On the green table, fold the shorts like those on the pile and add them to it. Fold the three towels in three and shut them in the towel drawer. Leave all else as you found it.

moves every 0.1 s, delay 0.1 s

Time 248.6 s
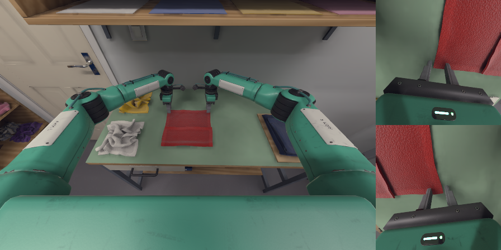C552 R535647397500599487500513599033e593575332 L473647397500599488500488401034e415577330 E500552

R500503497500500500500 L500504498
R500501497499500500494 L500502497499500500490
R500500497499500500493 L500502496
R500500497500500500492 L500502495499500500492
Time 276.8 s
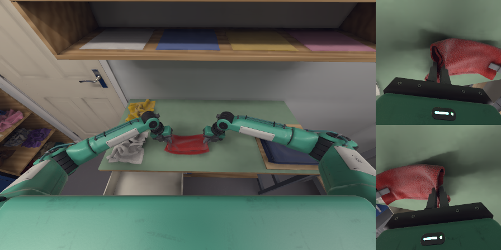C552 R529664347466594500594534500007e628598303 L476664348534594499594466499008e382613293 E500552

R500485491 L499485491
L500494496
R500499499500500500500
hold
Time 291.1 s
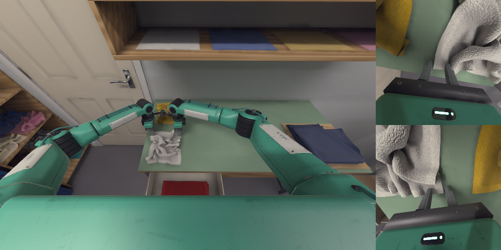C552 R488673370501599487494513599034e565596329 L446674371502599488514488402034e386602306 E500552

R501505498 L501504498
R501501496499500500492 L501503497499500500493
R501501496 L501503496
R501501497499500500494 L501503495499500500495
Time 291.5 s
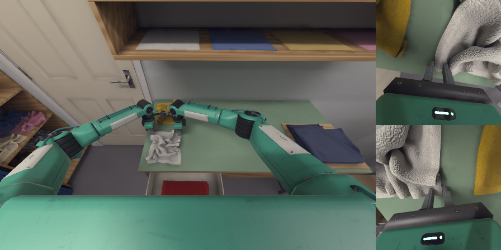C552 R488675370501599487494513599023e565597329 L446674371502599488514488402022e387602306 E500552

R501501496 L501503494498500500500
R501501496499500500495e498498501 L501503495498500500496
R501501496 L501503494e502499502
R501501497499500500497 L501503495499500500496
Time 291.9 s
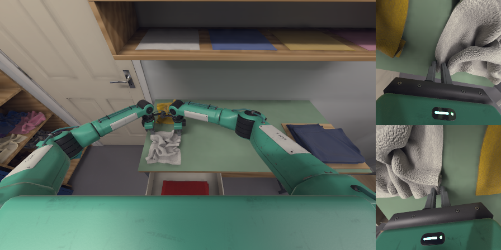C552 R488675369501599486494514599012e565597329 L446674370502599487514487402014e386602306 E500552

R501500496 L501503494
R501501496499500500497 L501503495499500500497
R501501496 L501503494
R501501496 L501503495498500500500
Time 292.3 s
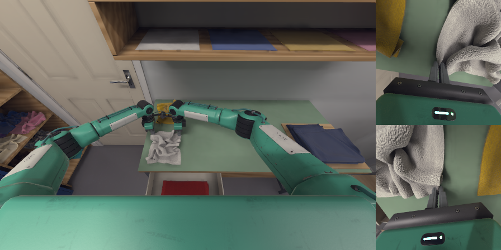C552 R488675368501599485494515599005e565596329 L446675369502599487514486402005e386602306 E500552

R501501495 L501503494
R501501495499500500500 L502503493
R501501495 L502503493499500500490
hold
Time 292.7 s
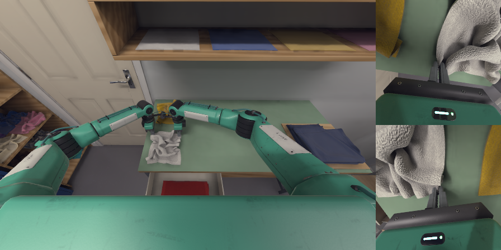C552 R488675367501599485494515599005e565596329 L446675368502599486514485402004e386602305 E500552

hold
L501503496
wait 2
R504487494501500500500 L501489492500501501500
R506473490502501500500 L500475488501502501500
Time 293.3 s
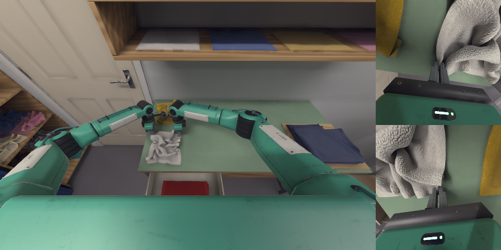C552 R488675366501599485494515599005e565597329 L446674368503599485514485402004e386602305 E500552

R508463489502501500490 L500465489502502500500
R509462489502501500500 L500462489502502500500
R509464489 L500463488502502500500
R510463488502501500500 L501463487502502500500
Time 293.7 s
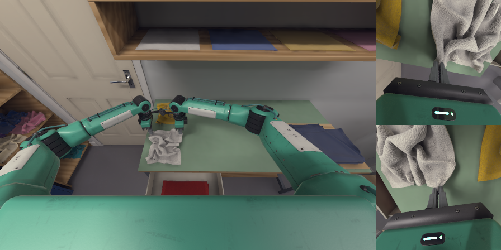C552 R491660362501599488496512599004e574592331 L446660363502599488510488401004e380598304 E500552

R512462486502501500500e520482504 L501462486502502500500
R513461484503500500500e521481503 L503460485503502501500
R515460483503500500500e521482502 L505460482503502501500
R516459482e522482501 L507459481502502500500e492484500
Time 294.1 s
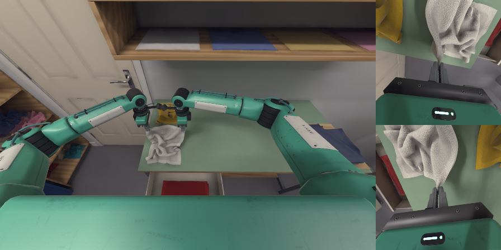C552 R496644356500600492496508600004e584584332 L447644357501600492508492401004e375592302 E500552

R517458481502501500500 L508458480502502500500
R518459480503501500500 L510458480503502500500
R520459480503500500500 L511459479503502500500
R521459479502500500500 L512459479502502500500
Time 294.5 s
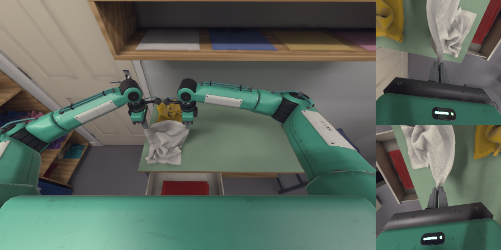C552 R503626349500600496497504600004e593577332 L450627349501600497505497400004e371585301 E500552

R521460480502501500500 L513461480502502500500e501476510
R521462481503501500500 L514462481503502500500e500470511
R522462481503500500500 L515462481503502500500e502466512
R523462481503500500500 L517462481503501500500e504462513
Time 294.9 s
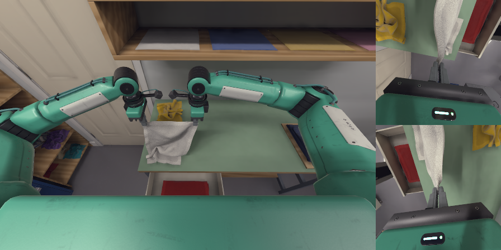C552 R512610341499600500498500600004e603569330 L455610341500600501502501400004e371576305 E500552

R526461481504500500500e524467492 L521460482504501500500e509462515
R527461481504501499500e525460489 L524460481504501500500e514464517
R528461481503501500500e526465486 L526461481504501500500e518464518
R528463481503501500500e526474484 L527463482503501500500e519460517
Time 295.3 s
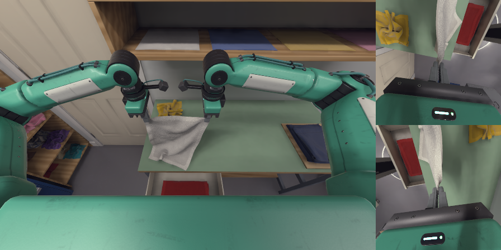C552 R523593333500600506499494600004e613556326 L464594333500600506501506400004e374560311 E500552

R529466482504500500500e528470480 L528466483503501500500e522460516
R528471484504500500500e527471478 L528471484504500500500e523467515
R527476485504501500500e526480478 L527476485504500499500e525477514
R525481486503501500500 L525481486504501499500e526486514
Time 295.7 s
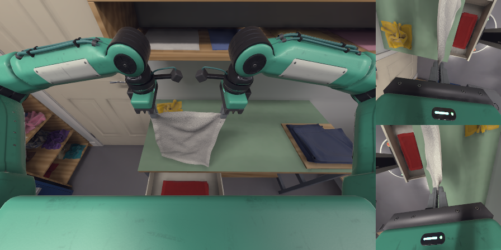C552 R535580326499599512499488599004e625543318 L475580326500599511501511401004e383544318 E500552

R524486488502500499500 L523486488503501500500e525490514
R524490489501500499500 L522490489502500500500e525489512
R522492490502500500500 L521493490e521481507
R522493489 L521493489501500500500e519474504
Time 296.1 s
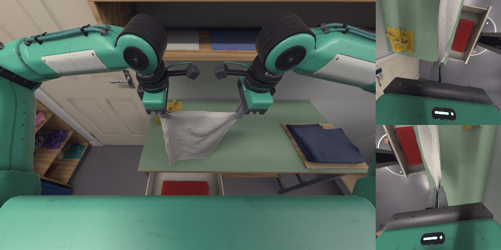C552 R545575322500599514500486599004e634540310 L485575322500599515500515401004e393538324 E500552

R521494489 L520493489502500500500e520480505
R520495491501500500500 L520494491e521489507
R520496493502500500500 L520496493e521495508
R518498494 L518498494501500499500e519495506
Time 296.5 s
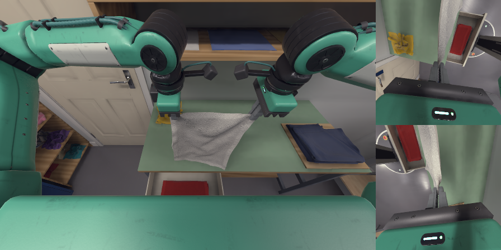C552 R554573318499599516500484599004e643541301 L494573318500599516500516401004e402529326 E500552

R511498496501500499500 L511499496e511497503
Le503500501
L497499499501501500500
L497499499
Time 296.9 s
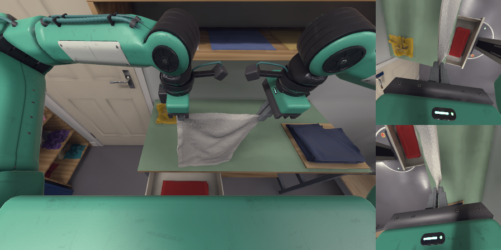C552 R558572317500599517499483599004e647542295 L498572317500599517501517401004e407527328 E500552

hold
R500499498
hold
R499499498 L498499498
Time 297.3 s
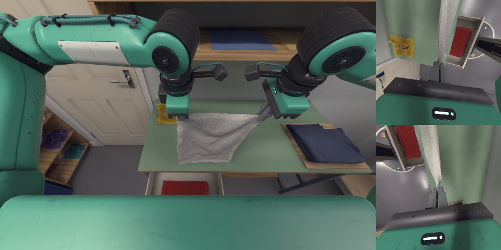C552 R559572317500599517499483599004e647542295 L498572317500598517500517402004e408527328 E500552

hold
L498499499
hold
hold
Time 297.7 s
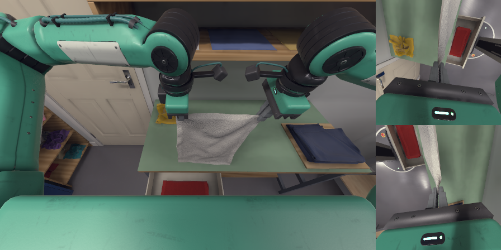C552 R559572317500599517499483599004e647542295 L498572317500598517500517402004e408527328 E500552

hold
hold
hold
hold
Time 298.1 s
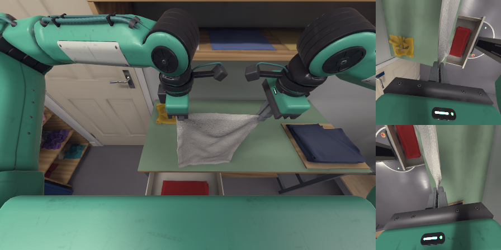C552 R559572317500599517499483599004e647542295 L498572317500598517500517402004e407527328 E500552

hold
hold
hold
hold
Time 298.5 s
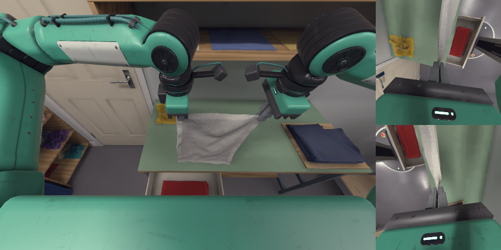C552 R559572317500599517499483599004e647542295 L498572317500598517500517402004e407527328 E500552

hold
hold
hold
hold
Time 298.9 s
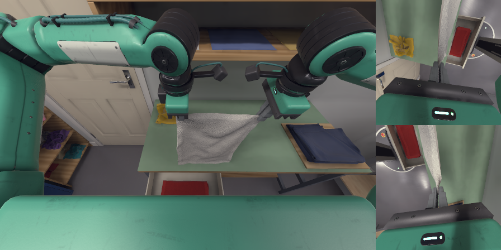C552 R559572317500599517499483599004e647542295 L498572317500598517500517402004e407527328 E500552

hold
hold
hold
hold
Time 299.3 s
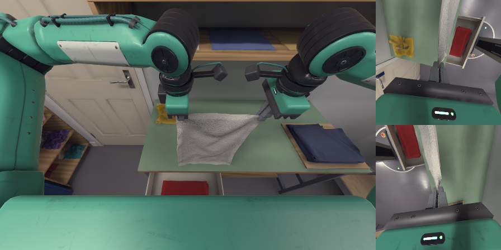C552 R559572317500599517499483599004e647542295 L498572317500598517500517402004e407527328 E500552

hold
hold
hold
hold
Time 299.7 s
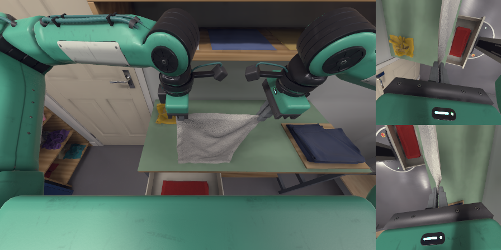C552 R559572317500599517499483599004e647542295 L498572317500598517500517402004e407527328 E500552

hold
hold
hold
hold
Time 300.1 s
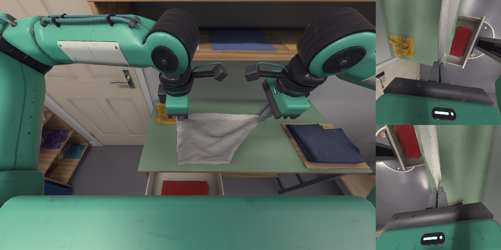C552 R559572317500599517499483599004e647542295 L498572317500598517500517402004e407527328 E500552

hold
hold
R500504502503500500500 L499504502502500500500
R500510506505500500500 L498510506504500500500
R500513510505500500500 L498513510505500500500
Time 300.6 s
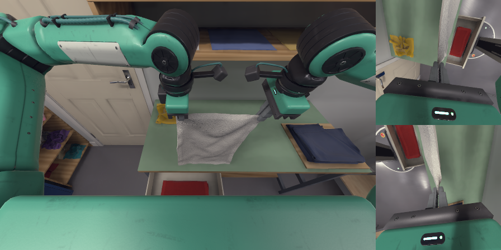C552 R559573318500598518499482598004e647542295 L498573318500598518500518402004e408527328 E500552

R500513513505500500500 L499514513506500500500
R500514517508500500500 L499515517508500500500
R500515521511500500500 L499515521510500500500
R500515525512500500500 L499515525511500499500
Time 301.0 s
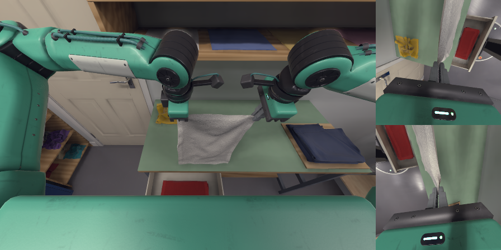C552 R559579324500597526499474597004e648546294 L498580324500596526500526404004e407530328 E500552

R499516528512500500500 L499516529512500499500
R499517530511500500500 L498518531512500500500
R499518531511500500500 L498519531512500500500
R499519530510500500500 L499519530510500500500
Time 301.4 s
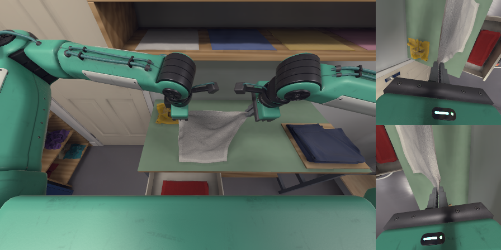C552 R559587336500591541499459591004e649551294 L498587336500591541500541409004e406535329 E500552

R499520529509500500500e499511504 L499520529509500500500e499512502
R499521529509500500500 L499522529508500500500e499513502
R499523530508500500500 L499523529508500499500e500515502
R499524530508500500500 L499524529508500499500e501516502
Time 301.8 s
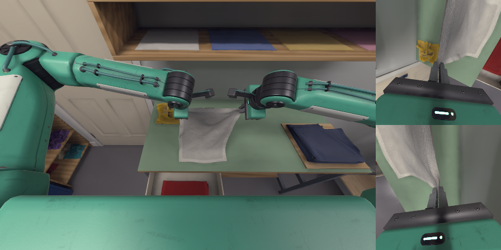C552 R559596349500585552499448585004e648557295 L498596349500585552500552415004e406540330 E500552

R499524530508500500500 L499524530508500500500e500514502
R500523530508500500500 L499524530507500500500
R500522530507500500500 L500522529507500500500
R499522529503500500500 L499523529503500500500
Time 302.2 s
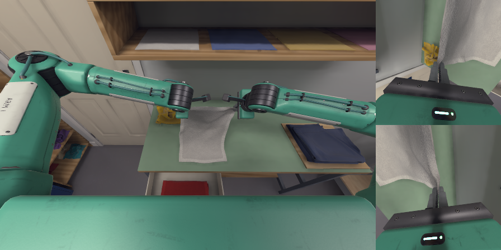C552 R559607362500579561499439579004e647563296 L498607362500579561500561421004e406546331 E500552

R499523528499500500500 L499523528499500499500
R499523528497500500500 L499523527496500499500
R499523528496500500500 L499523527496500500500
R500522527496500500500e486505515 L500523527496500500500
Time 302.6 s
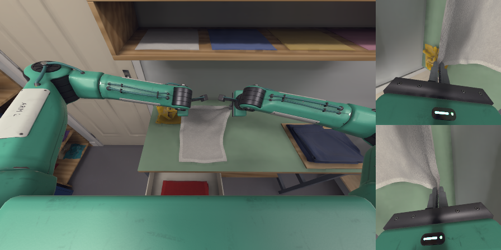C552 R559617375500580561499439580004e643568300 L498617375500580561500561420004e407553332 E500552

R500522527496500500500 L500523528496500500500
R500521528496500500500 L499522527496500499500e510510503
R499522527495500500500 L499522527496500499500
R499521528496500500500 L499522528495500500500
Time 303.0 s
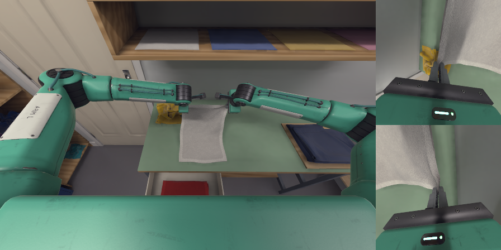C552 R559627387500584555499445584004e637570306 L498627387500583555500555417004e411557333 E500552

R499519526496500500500 L499520526496500500500
R500512516 L499512516
L499503504499500500500
hold
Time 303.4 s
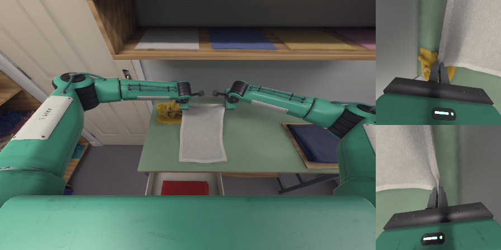C552 R559635397500587550499450587004e631573311 L498635398500586550500550414004e415562333 E500552

R499498497
hold
hold
R499499500 L499500500
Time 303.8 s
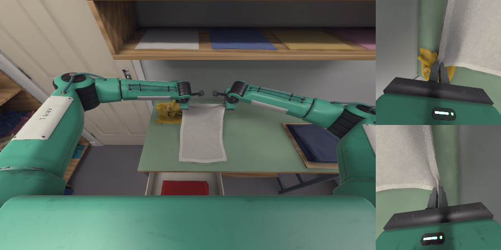C552 R559635398500586550499450586004e631573312 L498635398500587550500550413004e415562334 E500552

R498499501499500500500 L498500500
hold
hold
hold
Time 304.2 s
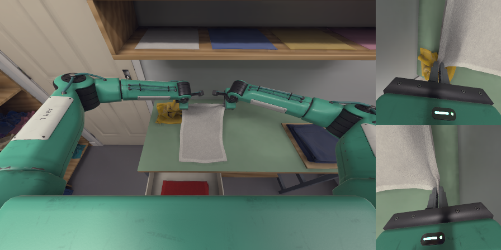C552 R559635398500587550499450587004e630573312 L497635398500587550500550413004e415562334 E500552

hold
R497510496498500500500 L497510496498500500500
R495521494497500500500e492508504 L494521493497500500500
R494526492496500500500e492508504 L493525491496500500500
R494523491496500500500 L494523490496500499500
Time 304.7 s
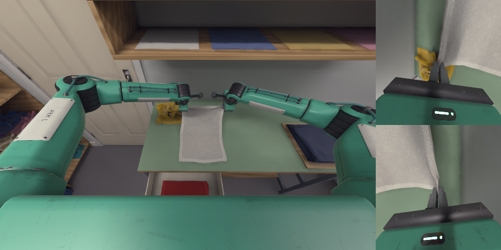C552 R558640397500588548499452588004e629575312 L496640397500588548500548412004e415564333 E500552

R496522488496500500500 L496521488496500499500
R497518488496500500500 L497519487496500500500
R498515486 L499515485
R499514484 L499514484
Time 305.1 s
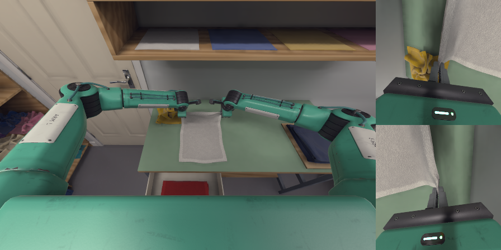C552 R556650393499590543499457590004e628579312 L495650393500590543500543410004e414570332 E500552

R499512482 L499512481
R499511480 L498511480e497506498
R499511478 L498511478e497505498
R498512478 L499512478e498506498
